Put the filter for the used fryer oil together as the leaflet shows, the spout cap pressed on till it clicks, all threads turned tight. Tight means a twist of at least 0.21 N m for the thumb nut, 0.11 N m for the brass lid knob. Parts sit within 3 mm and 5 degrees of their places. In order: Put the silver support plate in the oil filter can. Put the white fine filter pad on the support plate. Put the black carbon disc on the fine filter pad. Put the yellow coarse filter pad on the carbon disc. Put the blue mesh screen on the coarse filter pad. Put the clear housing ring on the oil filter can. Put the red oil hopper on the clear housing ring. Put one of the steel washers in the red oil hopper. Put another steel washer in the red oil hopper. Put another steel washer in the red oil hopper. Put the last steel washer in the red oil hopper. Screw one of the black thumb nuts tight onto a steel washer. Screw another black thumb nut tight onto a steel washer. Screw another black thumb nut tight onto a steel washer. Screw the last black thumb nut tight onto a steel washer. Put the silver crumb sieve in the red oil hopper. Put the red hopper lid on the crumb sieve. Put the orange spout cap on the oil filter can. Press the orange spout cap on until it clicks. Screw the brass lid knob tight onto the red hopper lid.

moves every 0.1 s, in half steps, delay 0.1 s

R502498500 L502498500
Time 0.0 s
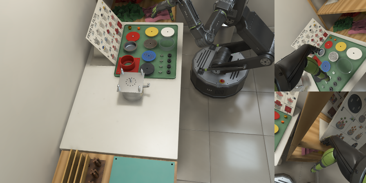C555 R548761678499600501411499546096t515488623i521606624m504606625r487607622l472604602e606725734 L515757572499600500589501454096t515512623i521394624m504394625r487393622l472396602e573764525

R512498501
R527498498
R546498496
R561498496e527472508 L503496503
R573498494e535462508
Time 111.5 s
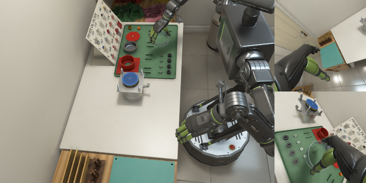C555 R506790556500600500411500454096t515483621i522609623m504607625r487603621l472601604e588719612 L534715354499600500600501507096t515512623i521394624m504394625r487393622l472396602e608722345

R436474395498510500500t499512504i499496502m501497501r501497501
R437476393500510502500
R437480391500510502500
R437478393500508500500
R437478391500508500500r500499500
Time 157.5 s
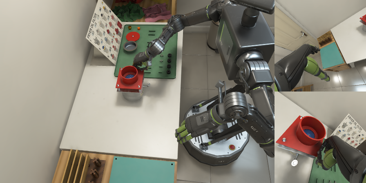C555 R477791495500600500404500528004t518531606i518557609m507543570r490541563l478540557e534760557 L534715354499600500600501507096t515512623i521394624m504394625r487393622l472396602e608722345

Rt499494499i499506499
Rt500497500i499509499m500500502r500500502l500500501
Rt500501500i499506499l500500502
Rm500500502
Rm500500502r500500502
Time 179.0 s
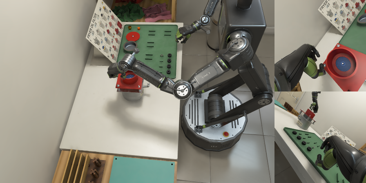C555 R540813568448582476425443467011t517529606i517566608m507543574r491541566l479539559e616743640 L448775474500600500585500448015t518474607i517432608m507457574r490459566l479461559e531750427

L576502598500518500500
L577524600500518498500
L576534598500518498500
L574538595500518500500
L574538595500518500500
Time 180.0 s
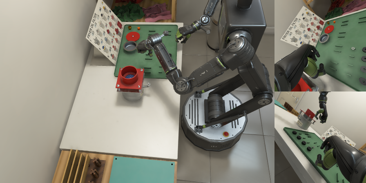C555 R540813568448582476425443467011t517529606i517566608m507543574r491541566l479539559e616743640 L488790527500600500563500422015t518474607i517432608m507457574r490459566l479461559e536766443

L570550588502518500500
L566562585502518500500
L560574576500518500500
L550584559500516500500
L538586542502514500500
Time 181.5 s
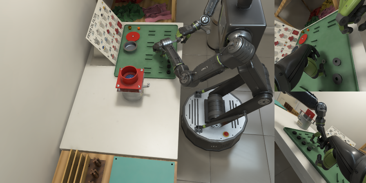C555 R540813568448582476425443467011t517529606i517566608m507543574r491541566l479539559e616743640 L509824555500600500541500409015t518474607i517432608m507457574r490459566l479461559e546778463

L502508500
L502520500
L502524500
L502518500
L502510500
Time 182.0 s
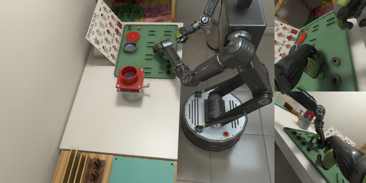C555 R540813568448582476425443467011t517529606i517566608m507543574r491541566l479539559e616743640 L509828556500600500541500409015t518474607i517432608m507457574r490459566l479461559e547779463

hold
hold
Lt500495500i500505500
hold
Li501505500
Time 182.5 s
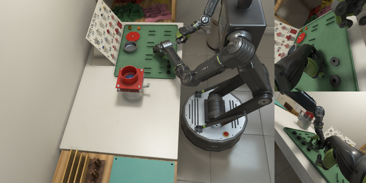C555 R540813568448582476425443467011t517529606i517566608m507543574r491541566l479539559e616743640 L509829556500600500541500409011t518472607i517434608m507457574r490459566l479461559e547779464

Lt500498500i501505500
Li501505500
Lt500498500i500505500
Lt500497500i500505500
Lt500497500i500505500
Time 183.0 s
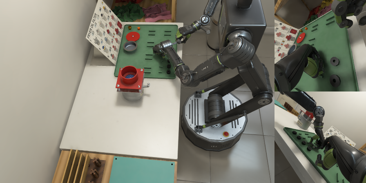C555 R540813568448582476425443467011t517529606i517566608m507543574r491541566l479539559e616743640 L509829556500600500541500409004t518468607i518442608m507457574r490459566l479461559e547779464

Lt500500499i500501499
Lt500499498i500502498m500500498r500500498l500500499
Lm500500497r500500497l500500497
Lt500496499i500503499m500500497
Lt500497499i501504499m500500497r500500497
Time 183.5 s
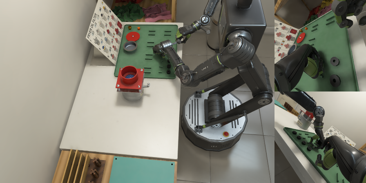C555 R540813568448582476425443467011t517529606i517566608m507543574r491541566l479539559e616743640 L509830556500600500541500409003t518468606i518442608m507457572r490460564l478461557e547779464

Lm500500497l501499498
Lr500499498
L500496498
L500480498500498500500i500503498
L501460496500496502500t500498499l500500501
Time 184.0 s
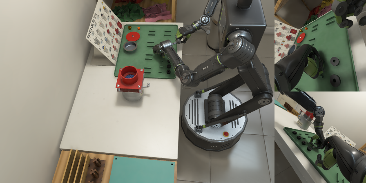C555 R540813568448582476425443467011t517529606i517566608m507543574r491541566l479539559e616743640 L509829556500600500541500409003t518467607i519442609m507457569r490459561l479460555e547779464

L498438491500488502500m500500501r500500501
L494420482500480500500
L487408460500472500500
L478404435500468500500m500500501l500501501e480486461
L470414415500466500500e481484448
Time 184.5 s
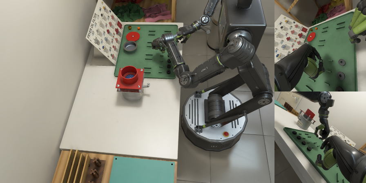C555 R540813568448582476425443467011t517529606i517566608m507543574r491541566l479539559e616743640 L507809550499600500556500417003t518467607i518442608m507457569r490459562l479460556e545777460

L465424402500464500500r500501501
L462438391500464498500
L459448386499464498500m500500501
L458454381498464500500
L458456381498464500500
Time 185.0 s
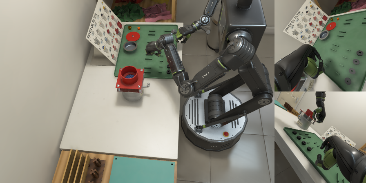C555 R540813568448582476425443467011t517529606i517566608m507543574r491541566l479539559e616743640 L496791522500600500581500441003t518467607i518442608m507457570r490460563l478461557e542774444

L459458384500464500500
L457458383500464500500
L457458383498464500500
L459458384498464500500e502470445
L460462382500464500500
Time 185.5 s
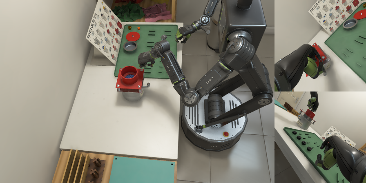C555 R540813568448582476425443467011t517529606i517566608m507543574r491541566l479539559e616743640 L484780490500600500596500472003t518467607i518442608m507457571r490460563l478461557e544769427

L457470383500466500500
L461496392498468500500
L469524411498470500500
L482544445500478500500
L493548476500486502500
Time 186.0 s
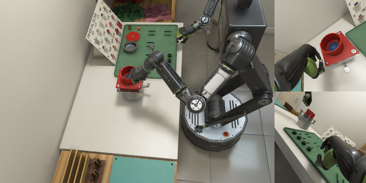C555 R540813568448582476425443467011t517529606i517566608m507543574r491541566l479539559e616743640 L474779462500600500600500502003t518467607i518442608m507457571r490460563l478461557e548764415

L501534494
L502516500
L502504500
hold
hold
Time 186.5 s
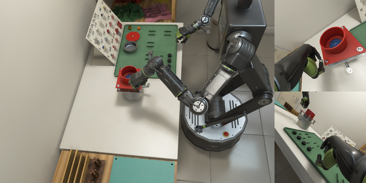C555 R540813568448582476425443467011t517529606i517566608m507543574r491541566l479539559e616743640 L474786461500600500600500506003t518467607i518442608m507457571r490460563l478461557e551767414

L502498499500498500500
hold
L502498500
hold
hold
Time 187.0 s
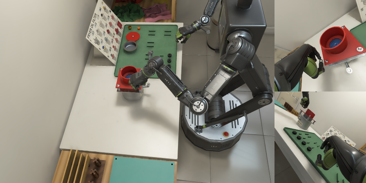C555 R540813568448582476425443467011t517529606i517566608m507543574r491541566l479539559e616743640 L474786461500600500600500507003t518467607i518442608m507457571r490460563l478461557e551767414

hold
hold
hold
hold
hold
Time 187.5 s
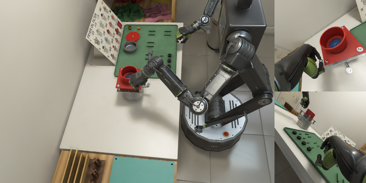C555 R540813568448582476425443467011t517529606i517566608m507543574r491541566l479539559e616743640 L474786461500600500600500507003t518467607i518442608m507457571r490460563l478461557e551767414

L503504505
L502510511
L501512513
L502508509
L503506505
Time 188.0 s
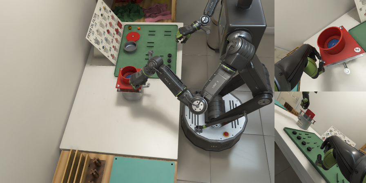C555 R540813568448582476425443467011t517529606i517566608m507543574r491541566l479539559e616743640 L474788463500600500600500507003t518467607i518442608m507457571r490460563l478461557e551768415

L502506500
L502506499
L502504499
L502502500
L502502500
